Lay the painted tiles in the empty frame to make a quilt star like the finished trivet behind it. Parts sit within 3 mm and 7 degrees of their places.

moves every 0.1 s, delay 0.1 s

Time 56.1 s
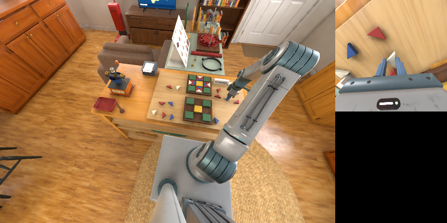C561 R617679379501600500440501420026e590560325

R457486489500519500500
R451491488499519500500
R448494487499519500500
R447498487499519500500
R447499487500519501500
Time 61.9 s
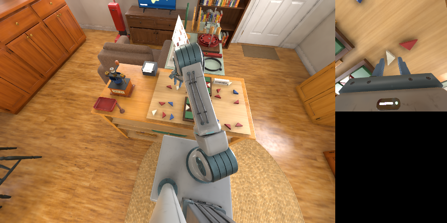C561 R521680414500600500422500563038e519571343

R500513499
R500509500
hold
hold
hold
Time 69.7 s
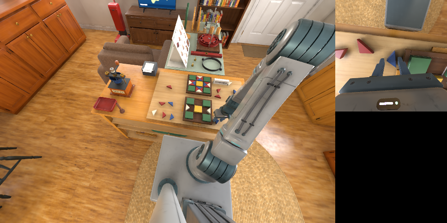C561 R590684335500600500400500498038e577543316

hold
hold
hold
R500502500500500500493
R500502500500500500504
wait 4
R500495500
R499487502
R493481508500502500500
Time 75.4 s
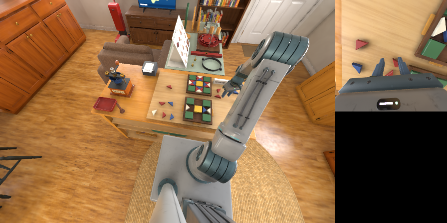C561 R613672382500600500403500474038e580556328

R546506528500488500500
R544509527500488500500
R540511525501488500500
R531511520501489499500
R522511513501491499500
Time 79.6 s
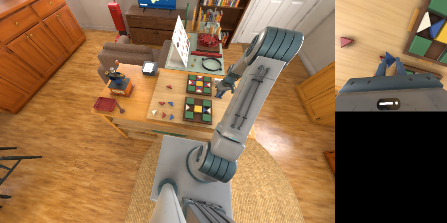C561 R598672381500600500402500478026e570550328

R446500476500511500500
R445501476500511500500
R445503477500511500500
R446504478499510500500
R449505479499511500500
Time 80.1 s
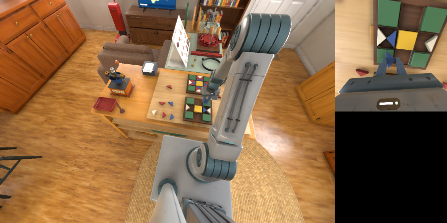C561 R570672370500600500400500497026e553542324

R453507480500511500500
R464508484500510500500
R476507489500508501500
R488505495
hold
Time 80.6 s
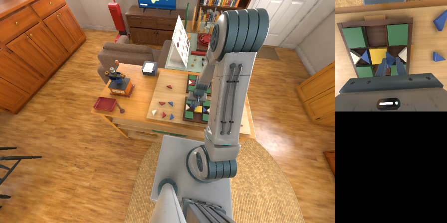C561 R548675360501600500401501515026e540540322

R499502500500500500500
R500501500
hold
R501503500
R500506500
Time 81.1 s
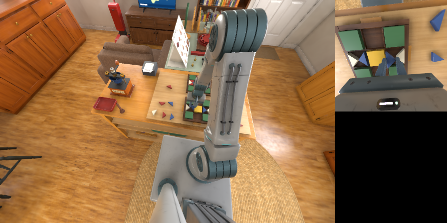C561 R546676360500600500402500517026e539540322

R500509500
R500510500
R500510501
R500509501
R500507500
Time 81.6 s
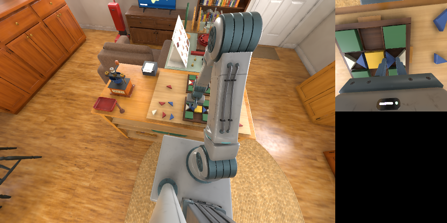C561 R546680360500600500402500517026e540542325

hold
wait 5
R500502499
hold
hold
R500502500
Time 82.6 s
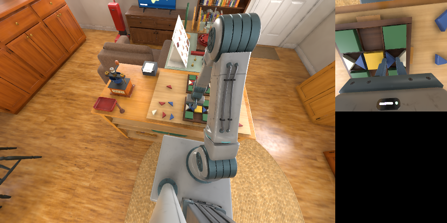C561 R546680360500600500401500517026e540543326

R500502500500500500510
R500502500500500500504
hold
hold
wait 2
R500496500
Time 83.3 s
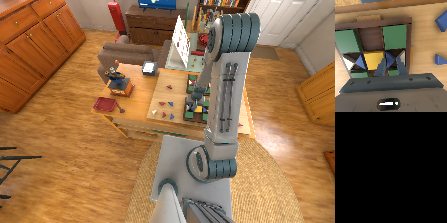C561 R546680360500600500401500517030e540543326

R498489500500501500508
R490486499500502500500
R478487497500503500500
R465490497500504500500
R456492496500505500500
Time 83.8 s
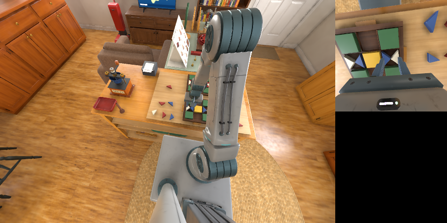C561 R540675359500600501402500520038e536540321

R450495496500505500500
R447497496500505500500
R446499495500505500500
R446501494500505500500
R446501495500505500500
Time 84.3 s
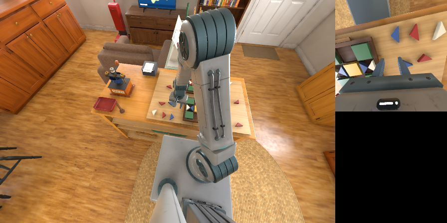C561 R517672357500600501404500528038e520538316

R446502496500505500500
R445504495500505500500
R446506495500505500500
R449508495500505500500
R454510496500505500500
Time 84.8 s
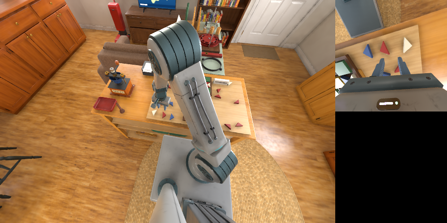C561 R487674354500600500407500537038e503542310

R465512497500504501500
R476511498500504501500
R489508499
hold
hold
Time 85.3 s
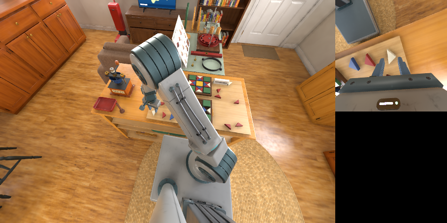C561 R474678353500600500410500543038e493548309

R500501501
hold
R500501500
R500504500
R499511500
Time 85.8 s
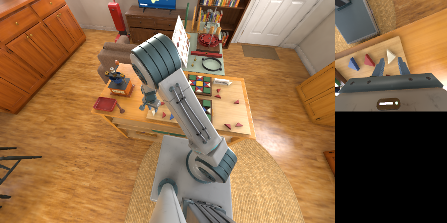C561 R474678353500600500410500543038e493548309

R498516500
R498517500
R500513500500500501500
R500508500
hold
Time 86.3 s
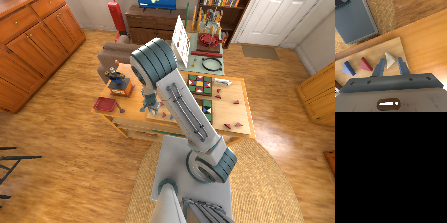C561 R473684353500600500410499543038e491552312

hold
R500502500500500500483
hold
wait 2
R501501500500500500493
R501501500500500500504
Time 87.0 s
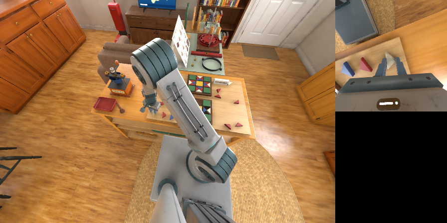C561 R473684353499600500410499543026e492552313

R500501500
hold
hold
hold
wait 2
R500495500
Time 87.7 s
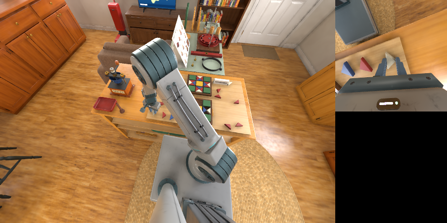C561 R473684353499600500410499543026e492552313

R501488500500499500500
R507481502500494500500
R516479504500487500500
R525481507500482500500e523480495
R531485508499480500500
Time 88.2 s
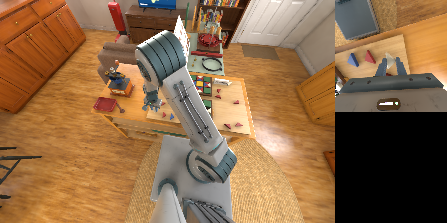C561 R477676354499600500405499532026e496547311

R534491509499479500500
R537495510500479500500
R538498510500479500500
R538499510500479500500
R538501510500479500500
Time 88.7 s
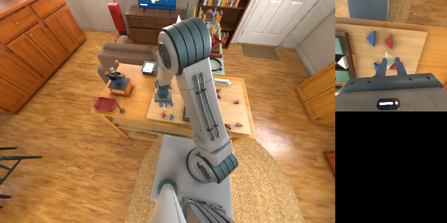C561 R495672359499600500400499496026e509542314

R538502511500479500500
R537501511500479500500
R537501511500479500500
R538501510500479500500
R538501510500479500500
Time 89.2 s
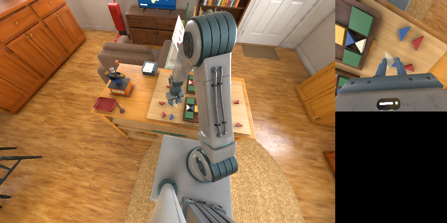C561 R512673364500600499407499464026e523541320

R538501510501479500500
R537501510501479500500
R537501510500479500500
R537501511500479500500
R537501511500479500500
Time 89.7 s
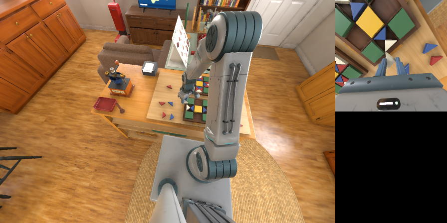C561 R533672369500600500428500430026e538541323

R538502510500479500500
R538503510500479500500
R537505510500479501500
R535506510501479501500
R532508509501480500500
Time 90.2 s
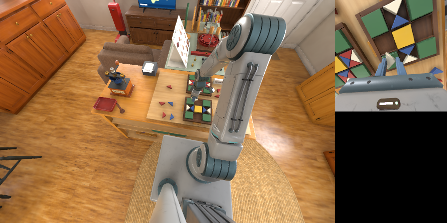C561 R551673374500600500458499409026e553544325

R525509507501482500500
R517509505500485500500
R508506502500490500500
hold
hold
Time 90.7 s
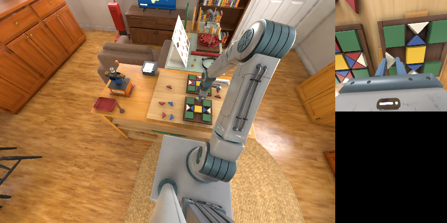C561 R561677377500600500483500402026e563547327

hold
hold
R500504500
R501507499500500499500
R501512499
R500514499
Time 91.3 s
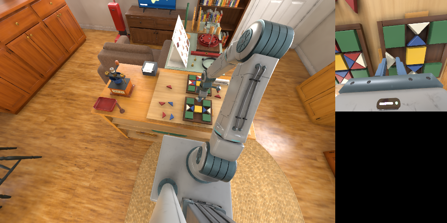C561 R561678376500600500482500402026e563548328

R500513500
R500509501
R500505500
hold
R500502500
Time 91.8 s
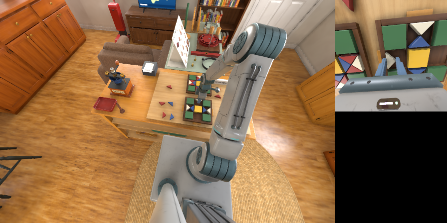C561 R561682376501600500483500402026e563551331

hold
hold
R500502500500500500510
R500502500500500500504
hold
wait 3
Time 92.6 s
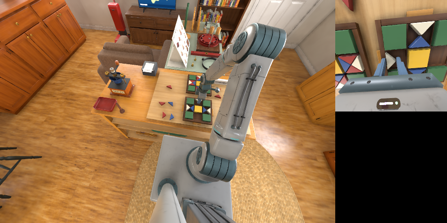C561 R561682376501600500483500402030e563551331

R500495500
R502488501500500500519
R509479506500500498500
R519475512500499497500
R530476520500499496500
R539482525499499496500
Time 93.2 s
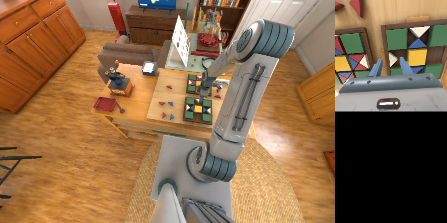C561 R565675378503600500483501401049e563547327

R545488529499499496500
R547493531499499496500
R548497530499499495500
R548500530499499495500
R547502531500498495500
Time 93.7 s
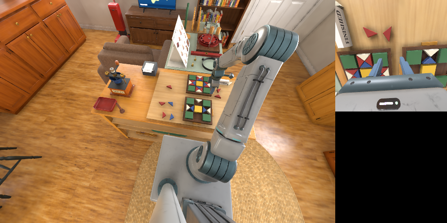C561 R584668391509600499484500401049e570552329

R548502531500498495500
R548502531500499495500
R548502531500499496500
R548505531500499496500
R548509530500499495500
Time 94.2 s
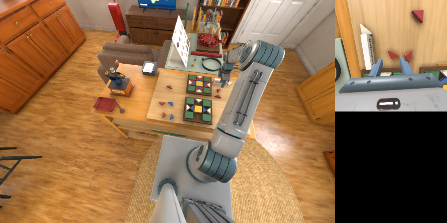C561 R608668406517598498487500401049e579567337

R545515529500498495500
R540518526500498495500
R531520520500499496500
R521518514500499496500
R511512508
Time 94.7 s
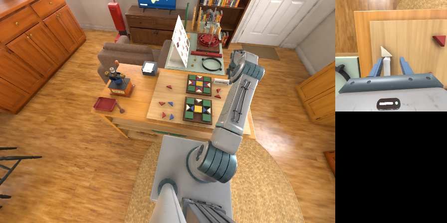C561 R630674419524597497489500401049e585592345

hold
hold
hold
hold
hold
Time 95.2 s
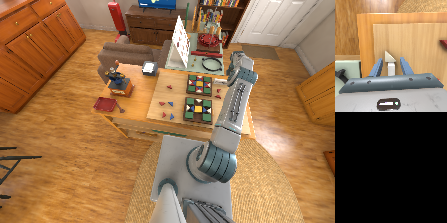C561 R634677422527596497490500401049e585598346

R500501501
hold
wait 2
R498506501500503499500
R497512501500505499500
R498516501499504500500
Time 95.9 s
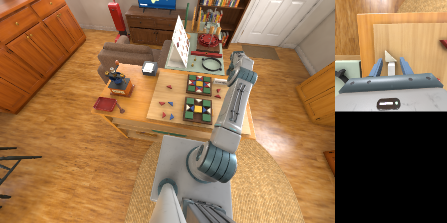C561 R634678423527596497489500401049e585599347

R501514500500502500500
R501510500
R500505500
hold
hold
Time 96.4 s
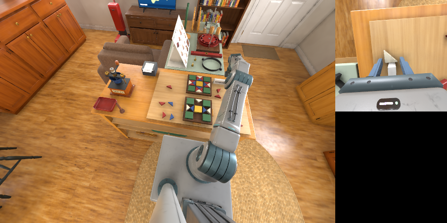C561 R633683423528596496485500401049e584604348

R500501500500500500484
hold
hold
R501501500500500500494
hold
hold
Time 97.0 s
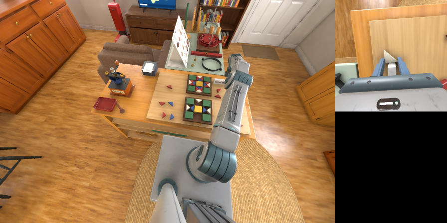C561 R633683423528596496485500401037e584604347

hold
R500478500
R498455499500501500500
R493445493500503500500
R484457484499506500500
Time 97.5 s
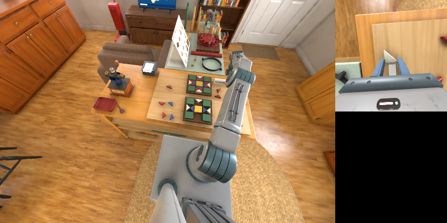C561 R633675423528596496485500401037e584598346

R476468475499509500500
R468474467500510500500
R464482462500510500500
R461489460499510501500
R461496460499510501500
